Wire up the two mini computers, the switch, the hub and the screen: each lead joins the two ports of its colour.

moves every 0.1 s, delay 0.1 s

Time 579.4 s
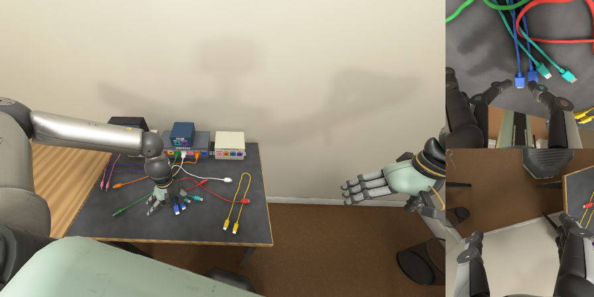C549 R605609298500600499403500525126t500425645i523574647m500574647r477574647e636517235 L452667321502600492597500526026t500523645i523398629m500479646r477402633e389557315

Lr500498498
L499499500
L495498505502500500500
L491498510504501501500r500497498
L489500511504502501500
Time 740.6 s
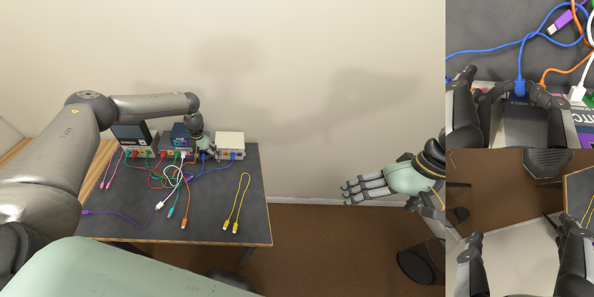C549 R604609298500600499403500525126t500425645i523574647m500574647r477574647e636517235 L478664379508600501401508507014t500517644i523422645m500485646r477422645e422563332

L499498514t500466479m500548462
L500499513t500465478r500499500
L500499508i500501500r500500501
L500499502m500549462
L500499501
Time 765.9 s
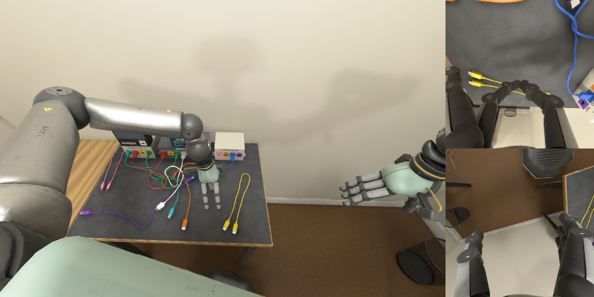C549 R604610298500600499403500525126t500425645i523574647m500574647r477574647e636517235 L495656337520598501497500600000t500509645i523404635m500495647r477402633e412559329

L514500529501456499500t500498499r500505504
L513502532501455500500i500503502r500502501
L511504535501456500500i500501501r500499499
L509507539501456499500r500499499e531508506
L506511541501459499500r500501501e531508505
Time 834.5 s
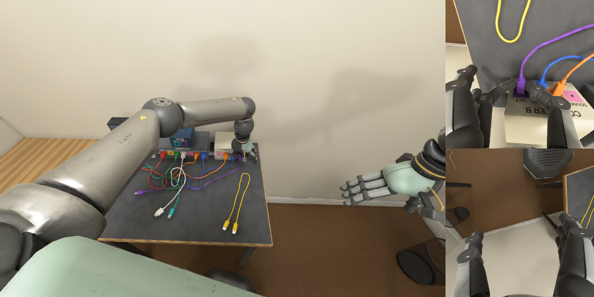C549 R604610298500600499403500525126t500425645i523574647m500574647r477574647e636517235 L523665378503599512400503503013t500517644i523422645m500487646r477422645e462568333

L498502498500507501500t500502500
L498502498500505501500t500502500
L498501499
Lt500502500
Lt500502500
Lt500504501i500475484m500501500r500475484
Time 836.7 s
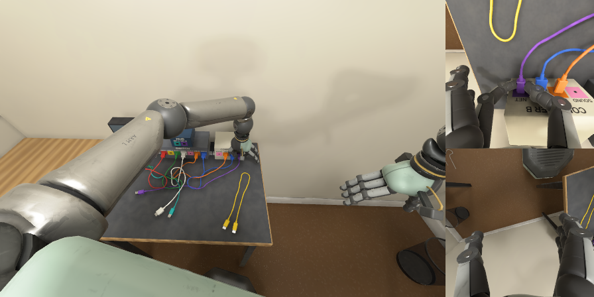C549 R604610299500600500403500525126t500425645i523574647m500574647r477574647e636517236 L523666380503599510401502510008t500516642i523413641m500490646r477413641e465568333

L498500497
hold
hold
L498499500t500478489i500501500m500536476
Lt500492497m500514494
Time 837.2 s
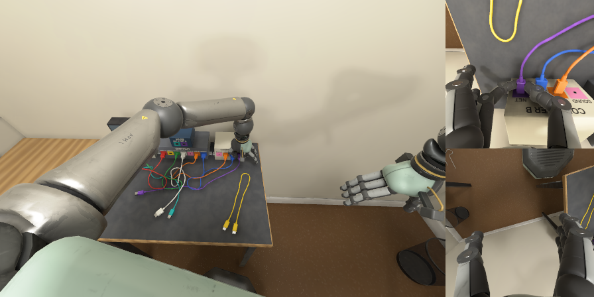C549 R604610298500600499403500525126t500425645i523574647m500574647r477574647e636517235 L523665378503599511401502510008t500516642i523420644m500490646r477420644e463568332

L499497501t500501500i500499500m500500501r500499500
L499494499500501499500m500499500
L498484494500504499500t500501500i500499500
L497475487500511500500m500500499e487482505
L496475476500524500500t500503500i500498498m500497499r500498498e478478505
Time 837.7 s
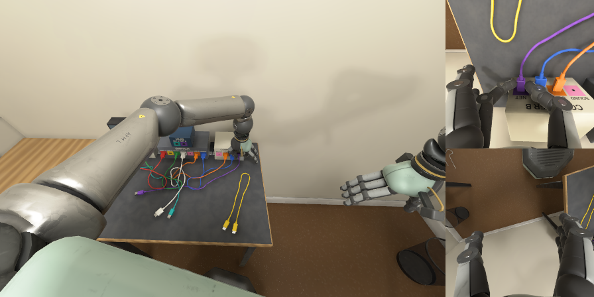C549 R604610298500600499403500525126t500425645i523574647m500574647r477574647e636517234 L523662378504599511401502513012t500517643i523419644m500488647r477419644e460566333

L495479467500537500500t500505501i500489494m500492500r500489493
L495488465501543500500t500505502i500484489r500486491
L495495465501545500500i500484489r500484489
L495500467500544500500t500501501r500489491
L496500469499544500500i500492493r500492494
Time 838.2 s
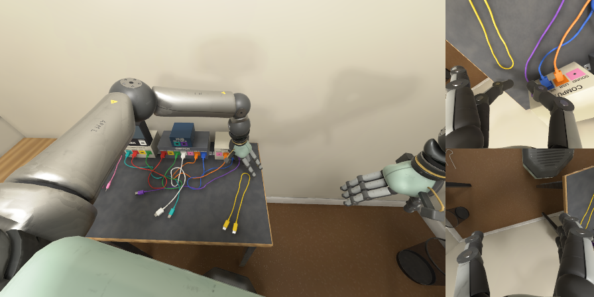C549 R604610298500600499403500525126t500425645i523574647m500574647r477574647e636517235 L521653362511599508430501572023t500522644i523406637m500481646r477406636e447557335

L496501470499544499500i500493494r500495496
L496502471500544499500i500496496m500499500e493492501
L496502471500545499500i500496496e498491500
L496502472500544499500i500498498e503492499
L496502472500544499500
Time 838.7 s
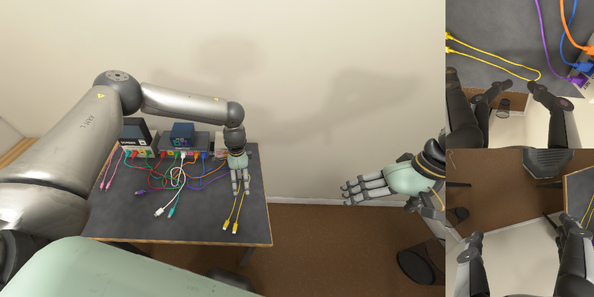C549 R604609298500600499403500525126t500425645i523574647m500574647r477574647e636517234 L519654346515599497508502600024t500522644i523399631m500480646r477397629e442553335

L497502472499544499500
L497502472499544500500
L497502471499545500500
L497504471499544500500
L497505470499544499500e522491498
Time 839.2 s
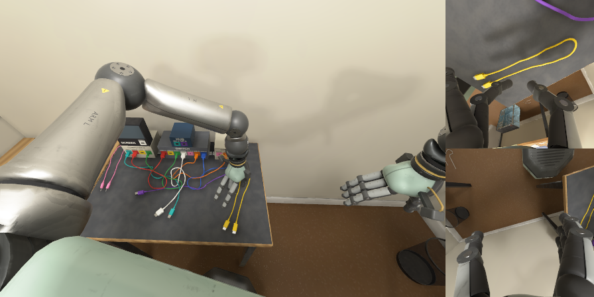C549 R604610298500600499403500525126t500425645i523574647m500574647r477574647e636517235 L518656330509599485580502560025t500522644i523397629m500480646r477397629e446549335

L497507469499544499500
L496510468499544500500
L496515465499545501500
L497519465500542500500
L497522469500530500500
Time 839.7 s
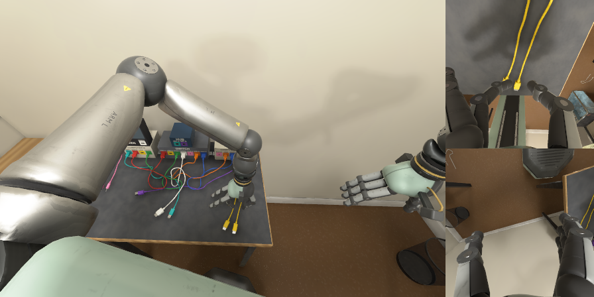C549 R604610298500600499403500525126t500425645i523574647m500574647r477574647e636517235 L516661313494598482598502480025t500522644i523397629m500480646r477397629e460546334

L496523476500516500500
L497514487499506500500
L498504496
hold
hold
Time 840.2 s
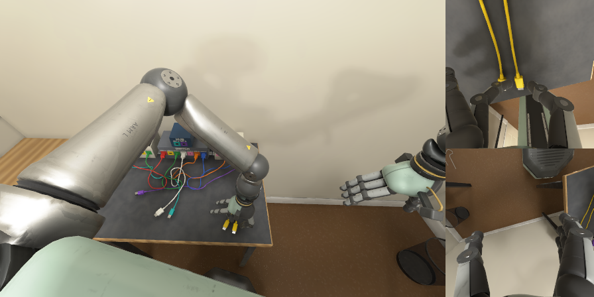C549 R604610298500600499403500525126t500425645i523574647m500574647r477574647e636517235 L515670303489598484587501451025t500522644i523397629m500480646r477397629e468550332

L499501497501501500500
L499503495
L499506496500501500500
L499508499
L502507499
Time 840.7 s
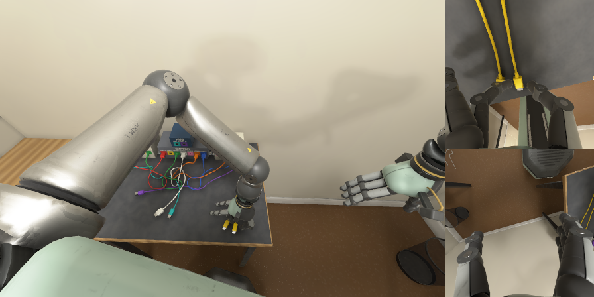C549 R604610298500600499403500525126t500425645i523574647m500574647r477574647e636517235 L515672302489598484587502450025t500522644i523397629m500480646r477397629e469552332

L505504498
L504502497
Lt500501501
Lt500503502
Lt500504502
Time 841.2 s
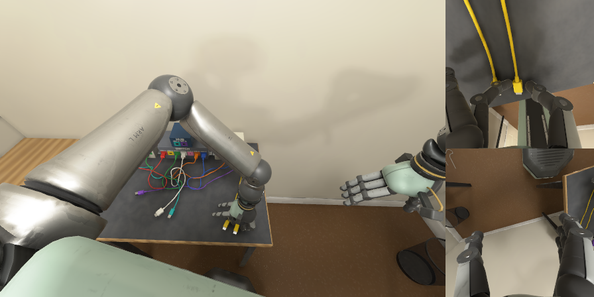C549 R604610298500600499403500525126t500425645i523574647m500574647r477574647e636517235 L517674301489598484586502450022t500519643i523397629m500480646r477397629e471554332

Lt500502502m500501501
L499504500t500498501m500504500
L499507501m500505500
L499507501t500497501
L499507502
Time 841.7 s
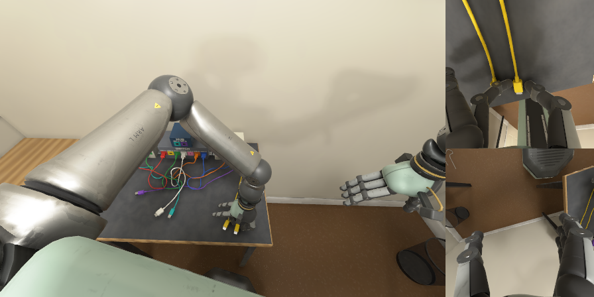C549 R604610298500600499403500525126t500425645i523574647m500574647r477574647e636517235 L517674301489598484586501450020t500517644i523397629m500480647r477397629e472554332

Lt500497501m500505500
L498507503t500497501m500505500
L498505504
L497502504t500501500m500502499
L496493508501500501500t500498499i500502502m500506498r500501501
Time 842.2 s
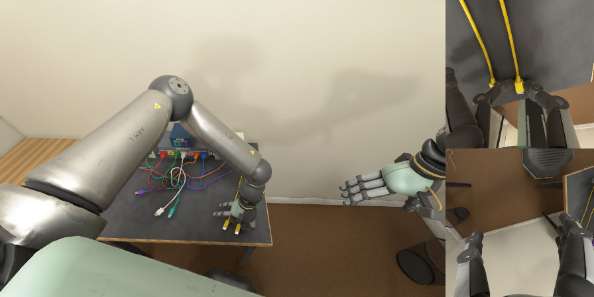C549 R604610299500600499403500525126t500425645i523574647m500574647r477574647e636517236 L518674302490598483586501449014t500515644i523397629m500484647r477397629e472554332

L494485513501502501500t500495498i500506505m500510496r500504504
L491487521501504500500t500492497m500512496r500508506
L488494529500506500500t500495498i500506505m500506498r500507506e491488502
L488502530500505500500t500496499i500506505m500503499r500506505
L491507523500503500500i500506505r500506504e494506502
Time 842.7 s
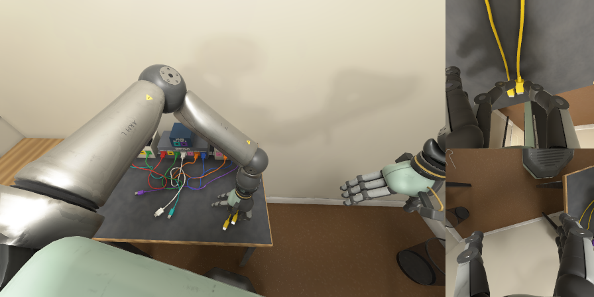C549 R604610298500600499403500525126t500425645i523574647m500574647r477574647e636517235 L514669311488598485583502445012t500515644i523403634m500486646r477404635e468548332

L494508512500502500500i500504503r500502501e493512503
L497506503i500500499e495513502
L499504500501500500500r500502501e498508502
L500504499e502504501
L499505499
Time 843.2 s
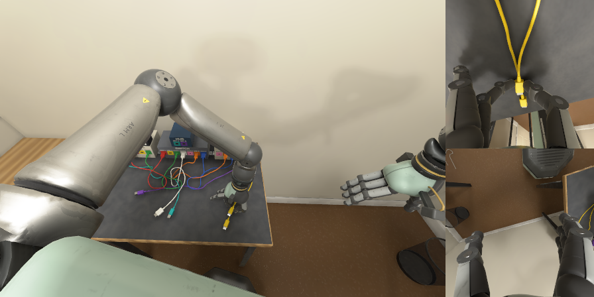C549 R604609298500600499403500525126t500425645i523574647m500574647r477574647e636517234 L512673317488598485581502442013t500515645i523410639m500485646r477408637e465552333

L498506499t500496498i500496497m500506498r500503502
L497506500t500495498i500497498m500507498r500504503
Li500498499m500509497r500506503
Lt500495498i500499499m500511496r500505503
Lt500494498i500501500m500512495r500504502
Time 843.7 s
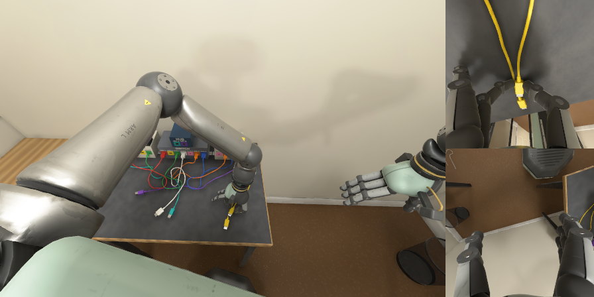C549 R604610298500600499403500525126t500425645i523574647m500574647r477574647e636517236 L512674318488598485581501442012t500514644i523409639m500485646r477414641e465553334

Lt500493498i500501501m500513495r500505502
L497504500i500505503m500512496r500504502
L497501500t500494499i500506503m500511496r500504502
L497496500i500503502
L497494500i500503502m500510497
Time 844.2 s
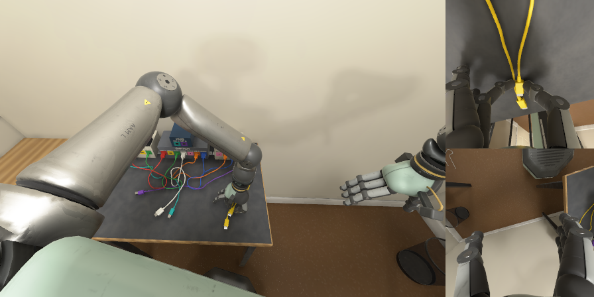C549 R604610298500600499403500525126t500425645i523574647m500574647r477574647e636517235 L512674318488598485581501442012t500515644i523414642m500485646r477420644e465553334

L498492499500498500500t500495499i500503502m500508498
L497494500500496500500t500497499i500500499m500504499r500498499
L495498501500496500500t500498499i500496497m500503499r500494497
L495502501r500491495
L497505500500499500500r500492495
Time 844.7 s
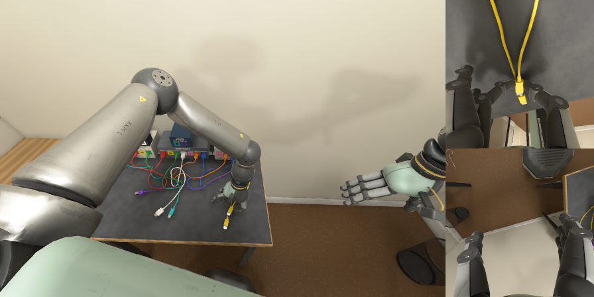C549 R604610298500600499403500525126t500425645i523574647m500574647r477574647e636517235 L511671318488598485584502446013t500515645i523416642m500485646r477420644e463551334

L499506500i500497498r500494496
L499505500
L499505499
L498506499t500497499i500499499m500504499r500498499
Lm500506498r500499500
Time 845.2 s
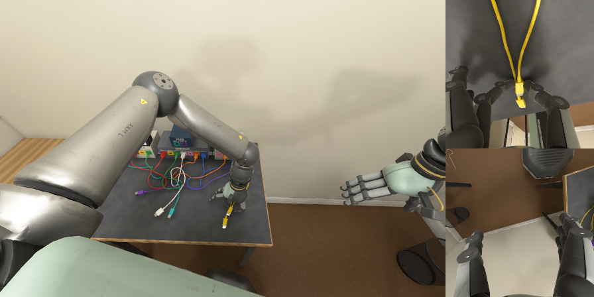C549 R604610298500600499403500525126t500425645i523574647m500574647r477574647e636517235 L511674318488598485584502446012t500515644i523411639m500485646r477411639e463553334

L497506500t500497500i500502501m500507498r500501501
Lt500496499i500504502m500508497r500504503
Lt500495499i500505503m500509497r500506503
L497505500i500505503m500510497r500506503
L497501500t500494499i500505503r500505503
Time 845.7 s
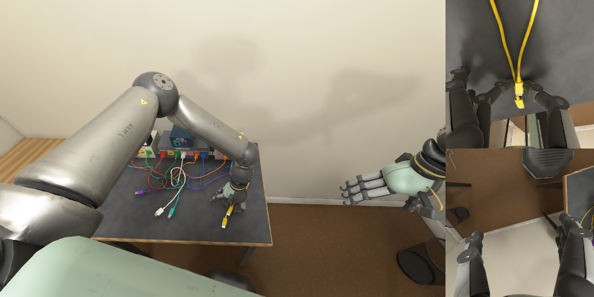C549 R604610298500600499403500525126t500425645i523574647m500574647r477574647e636517236 L511674319489598484584501446012t500514644i523414641m500485646r477415641e463553334

L497495499i500505503m500510496r500505503
L496489494t500493498i500505503r500505502
L494485488t500494498i500504502m500508497
L488490480500495500500t500497499i500501500m500504499r500501500
L483497475500490500500i500496498m500503499r500495498
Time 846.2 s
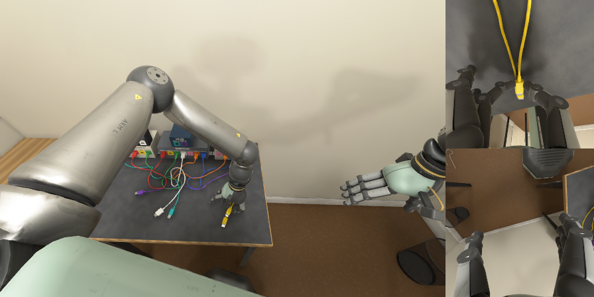C549 R604610298500600499403500525126t500425645i523574647m500574647r477574647e636517235 L509669315489598485585502447012t500515645i523421645m500486646r477422645e461550334

L486501477500492500500i500492496r500492496
L492502482i500492496r500492496
L497502489t500498499i500494496m500505498r500494497
hold
Li500497498r500497498
